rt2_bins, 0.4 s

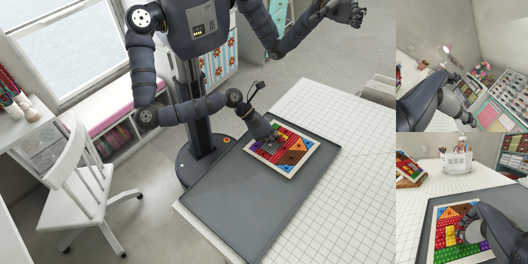R 523 44 50, 18 58 -79, 96 -29 0, 1, tips 15 34 125, 16 56 126, 7 43 69, -10 41 61, -21 40 56. L 510 223 433, 31 -95 5, -91 -31 -29, 96, tips 15 12 123, 21 -106 124, 4 -106 125, -13 -107 122, -28 -104 102. Camera 957 -444 794, -63 26 -74, 51 85 -14

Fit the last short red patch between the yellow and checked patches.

0 128 128 124 129 128 128 255 128 128 128 128 128 128 128 128 128 128 128 128 128 128 128 128 128 128 128 128 128 0 128 128 128 128 128 128 128 128 128 128 128 128 128 128 128
